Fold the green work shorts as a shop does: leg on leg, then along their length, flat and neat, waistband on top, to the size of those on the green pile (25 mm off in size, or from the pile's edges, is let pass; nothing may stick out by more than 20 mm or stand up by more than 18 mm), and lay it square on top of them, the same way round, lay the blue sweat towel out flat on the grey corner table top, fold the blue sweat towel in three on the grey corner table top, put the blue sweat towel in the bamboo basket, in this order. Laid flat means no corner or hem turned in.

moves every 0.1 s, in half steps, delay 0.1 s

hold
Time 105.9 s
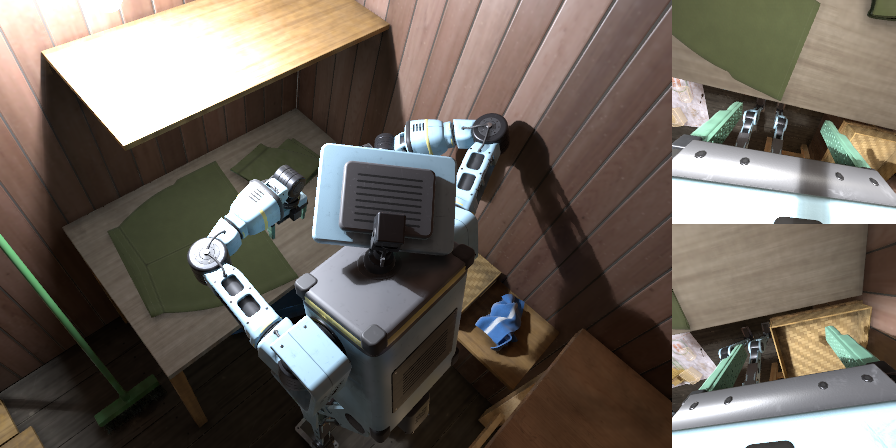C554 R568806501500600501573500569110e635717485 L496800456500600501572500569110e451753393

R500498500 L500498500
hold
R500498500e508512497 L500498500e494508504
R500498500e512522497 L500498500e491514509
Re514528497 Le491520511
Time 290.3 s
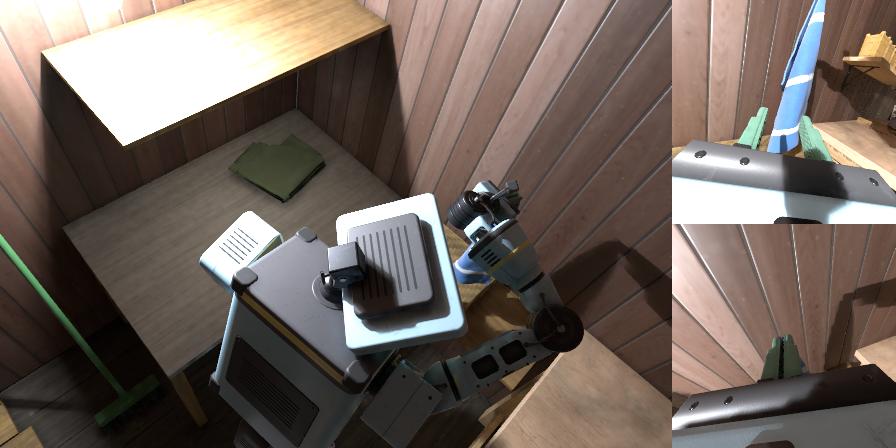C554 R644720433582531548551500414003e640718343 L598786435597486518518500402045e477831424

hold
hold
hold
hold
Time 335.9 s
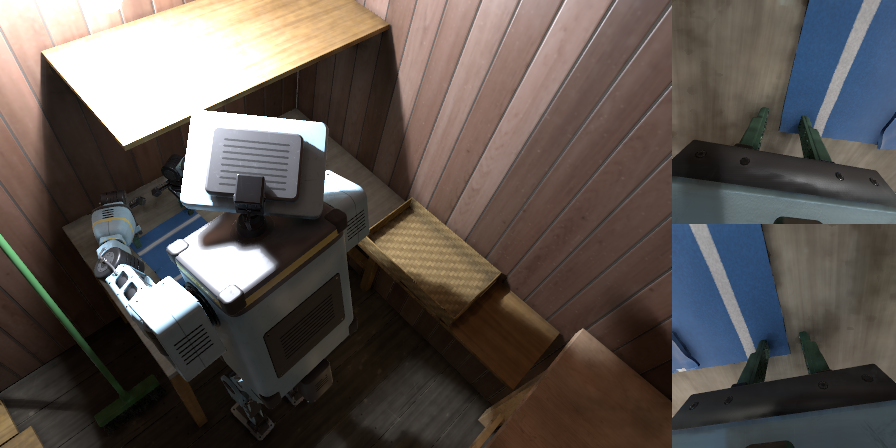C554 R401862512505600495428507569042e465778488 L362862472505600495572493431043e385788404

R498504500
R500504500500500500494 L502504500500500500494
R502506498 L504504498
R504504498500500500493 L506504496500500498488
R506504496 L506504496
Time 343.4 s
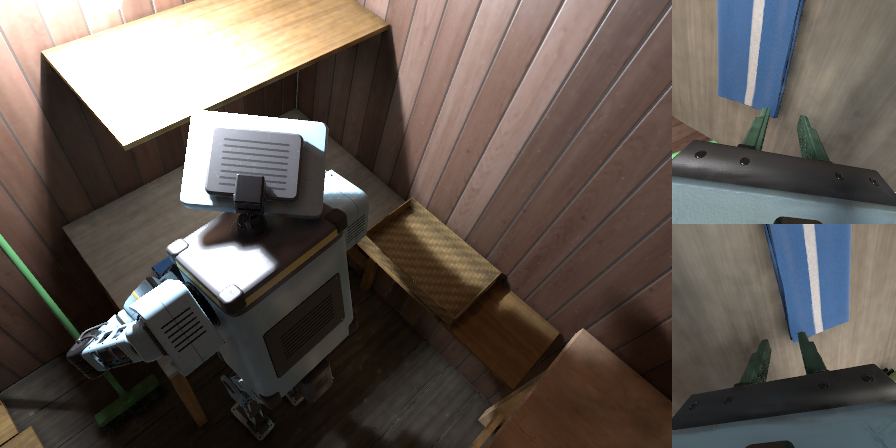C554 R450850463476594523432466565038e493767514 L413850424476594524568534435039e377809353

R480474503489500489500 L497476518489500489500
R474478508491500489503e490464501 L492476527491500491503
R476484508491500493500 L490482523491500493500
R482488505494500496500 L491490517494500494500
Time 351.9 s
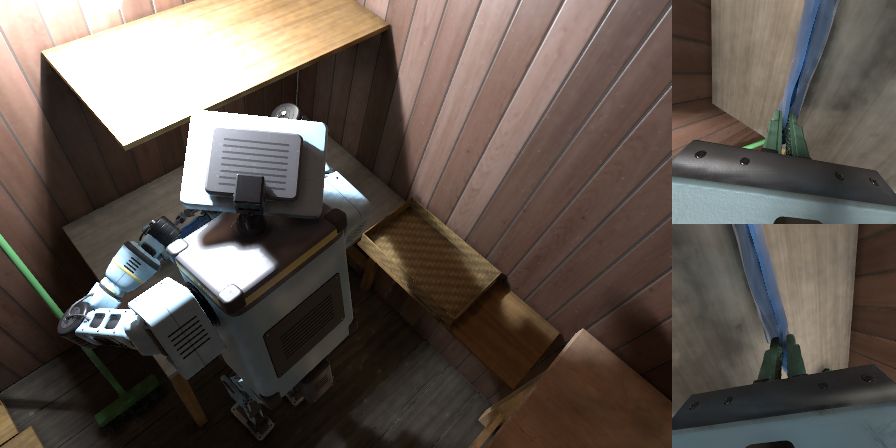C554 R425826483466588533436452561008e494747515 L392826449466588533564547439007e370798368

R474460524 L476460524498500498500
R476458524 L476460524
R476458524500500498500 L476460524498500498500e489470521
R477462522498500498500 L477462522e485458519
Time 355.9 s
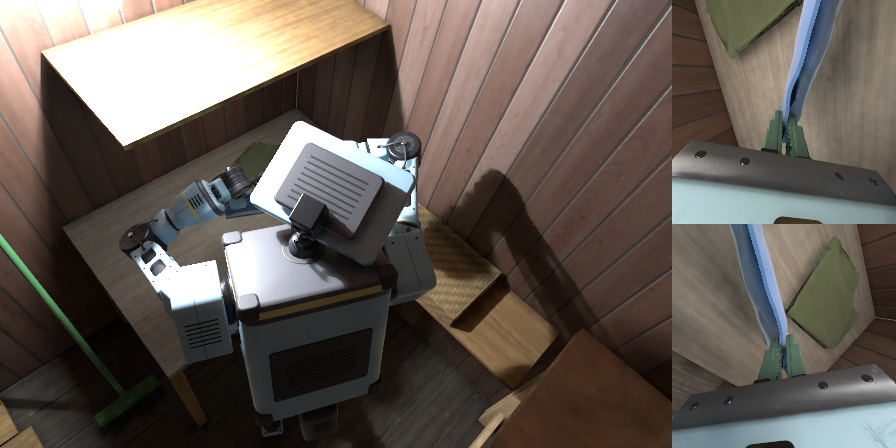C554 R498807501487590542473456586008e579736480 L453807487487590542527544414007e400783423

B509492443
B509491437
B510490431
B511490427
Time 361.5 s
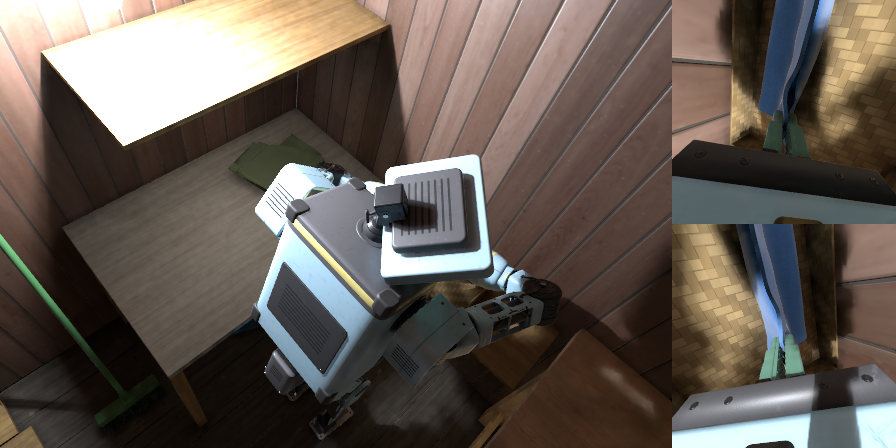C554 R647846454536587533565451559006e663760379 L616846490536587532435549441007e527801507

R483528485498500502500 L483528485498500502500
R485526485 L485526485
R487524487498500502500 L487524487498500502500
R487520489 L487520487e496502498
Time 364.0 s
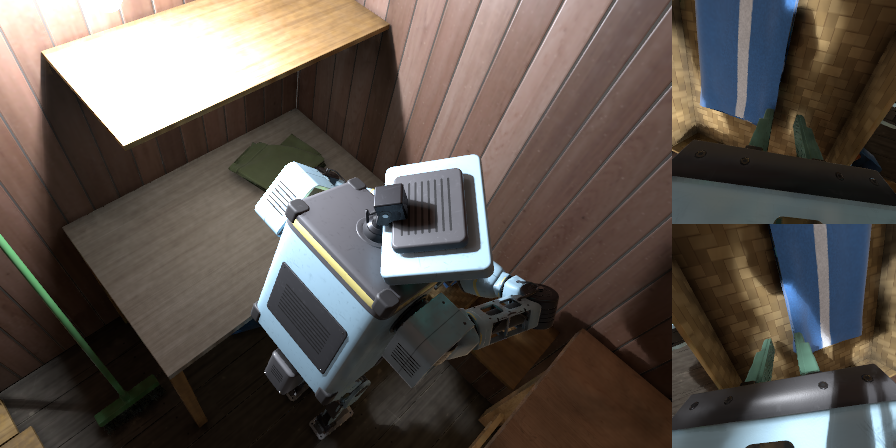C554 R633855441520596518571473565029e663764378 L601855477520596518429526435029e523804506

R491464485496500504509 L483466491496500504516
R497456488 L488456499
R501452492498500500509 L492452505500500500509
R508450495500500498500e507462487 L497450508
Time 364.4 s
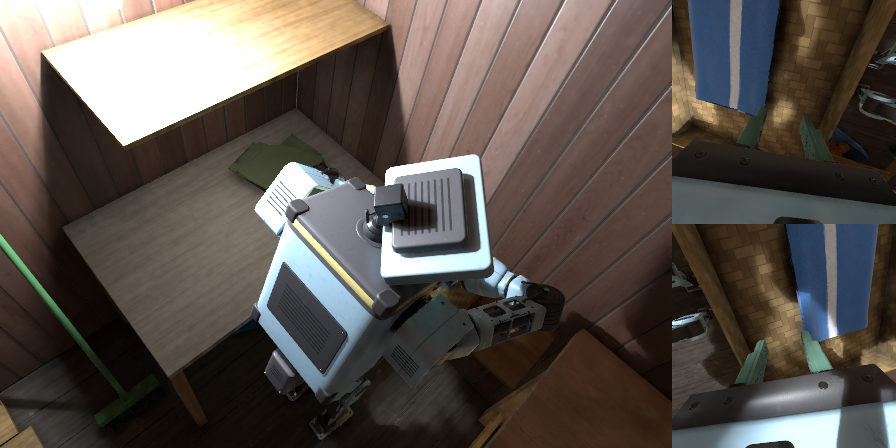C554 R630848437516598515572479566047e664759375 L597848474516598515428522435047e523803507

R514450497502500498510e507462485 L499450512502500500510
R516452501502500498500e507466483 L503450518502500498500
R520454505502500498504e505470486 L507454520502500498504
R517462507 L507464516502500498500
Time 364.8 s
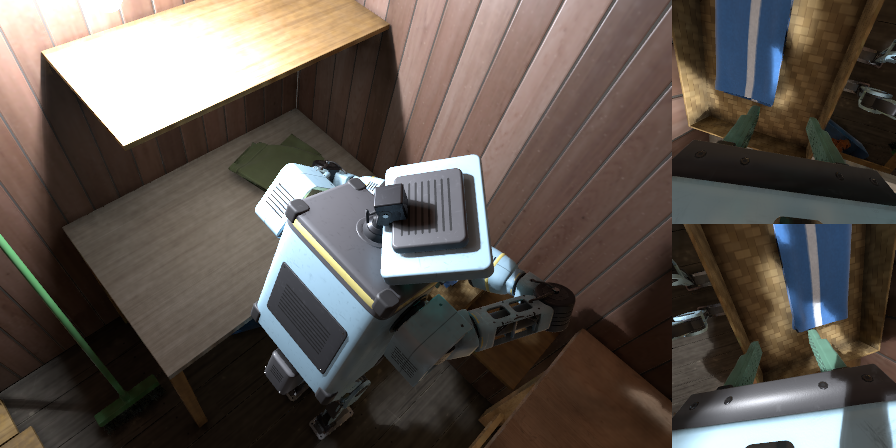C554 R633837437517597515572477565066e666752372 L597837477517597515428523435066e524799510

R512478503 L505478512
R508488501 L503488508
hold
hold
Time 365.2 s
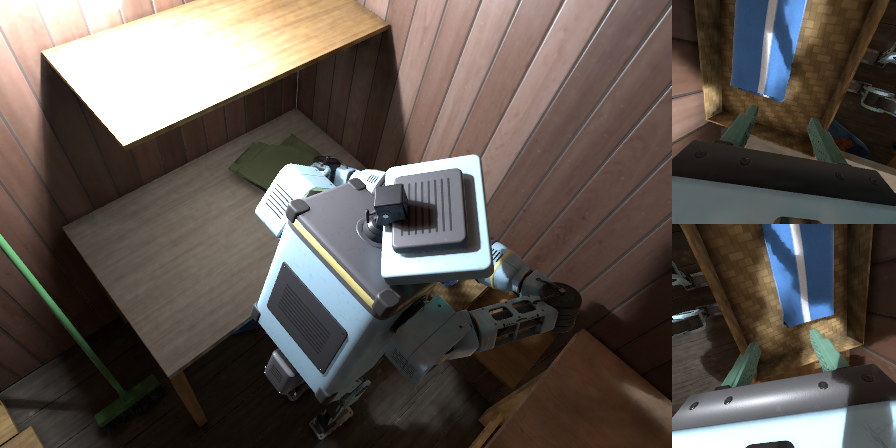C554 R635831438517597516572476565070e666748370 L598831479518597516428524435070e525796511

hold
R500494498502500498503 L498494500502500500503e500488506
R499486492502500498510 L492484499502500498510e499478512
R499472484502500498500 L484472499502500498500e495468520
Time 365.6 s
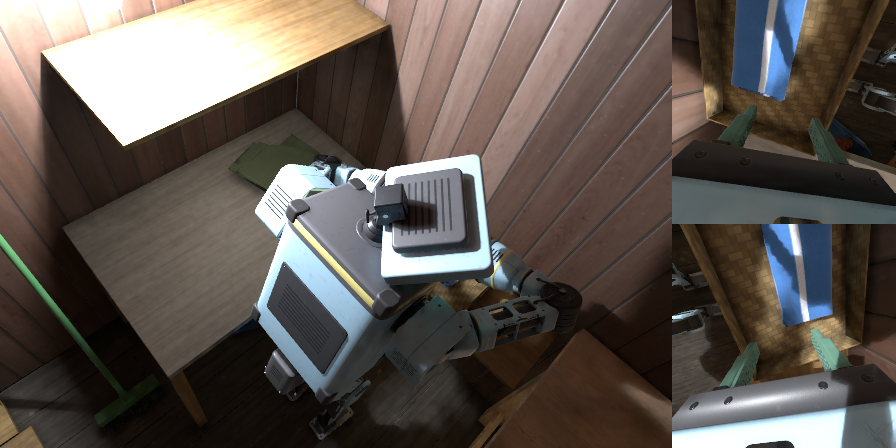C554 R636830437518597517572475565079e666748370 L597830479518597517428525435079e525795512

R494462476502500498510 L476462500502500498510e494458525
R496450472504500496500 L472450500504500496500e492444531
R496444468504500494510 L468444498504500496510e492434533
R496442466504500494500 L466442498504500496500e492430531
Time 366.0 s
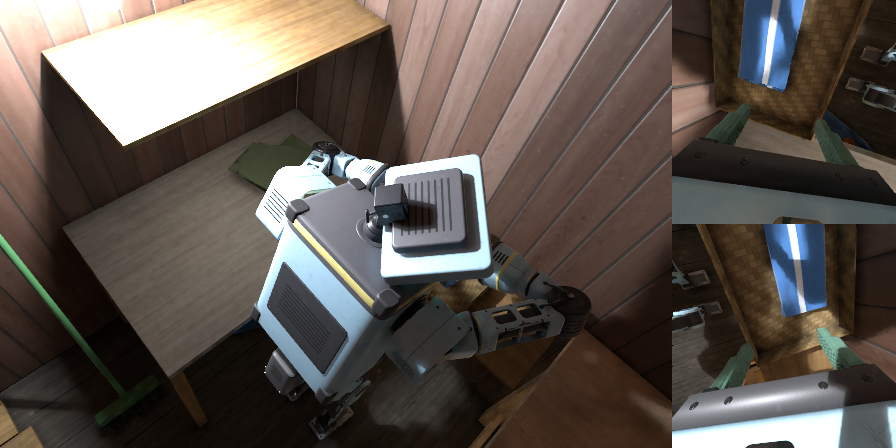C554 R635820432521596519571472564097e667743365 L592820479521596519429529436097e524786517

R498442468506500496507 L468442498504500496507e490428527
R498450470504500496500 L472448498504500496500e489432521
R496458474502500496503 L476456500504500498503e491444515
R497470484502500498500 L482470501e493466509
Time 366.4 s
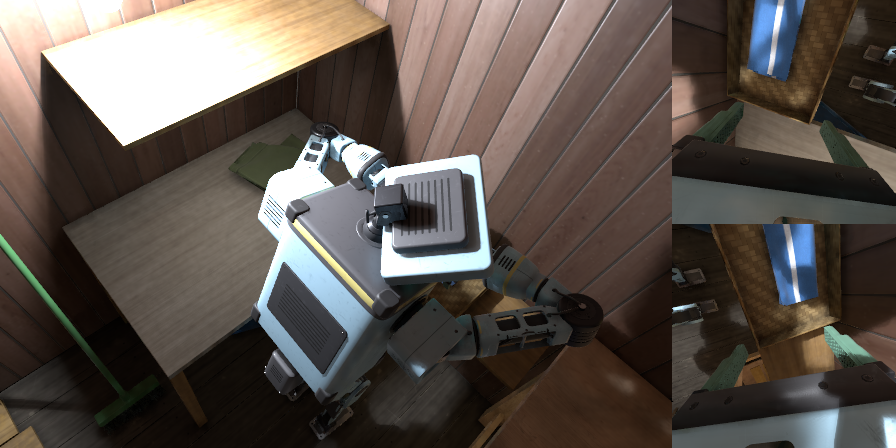C554 R634808425524594522570467563110e667735356 L585808479525594522430533437110e522770523

R499480490 L488482501502500500500
L496490500
hold
hold
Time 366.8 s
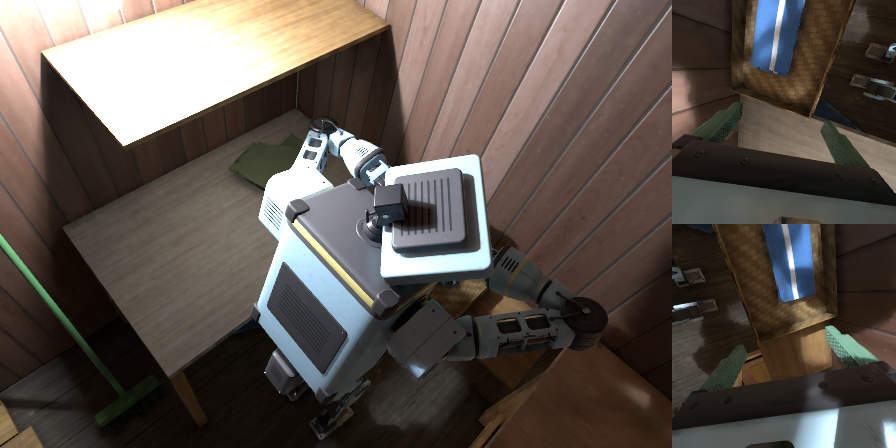C554 R634805423525594523570466563110e667733353 L583804479525594523430534437110e520766524

hold
hold
hold
hold
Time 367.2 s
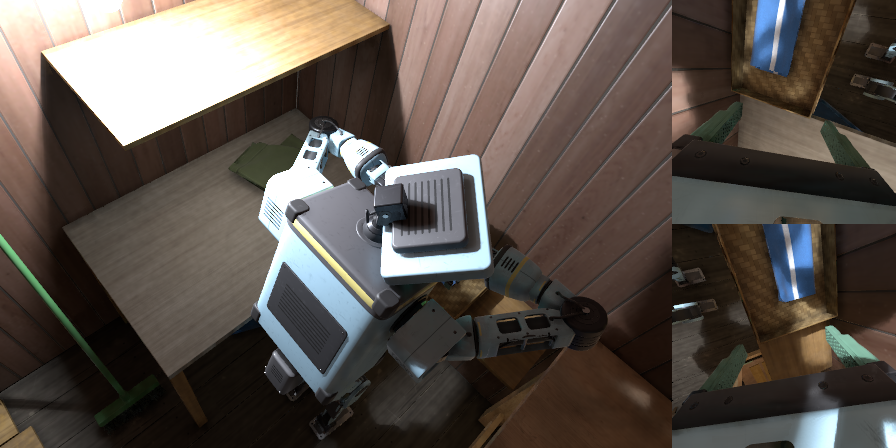C554 R634805423525594523570466563110e667733353 L583804479525594523430534437110e521766524

hold
hold
hold
hold
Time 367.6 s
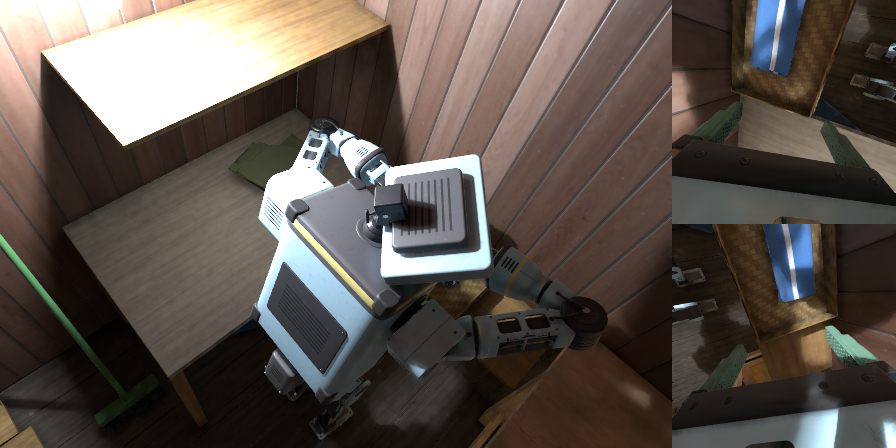C554 R634805423525594523570466563110e667733353 L583804479525594523430534437110e521766524

done
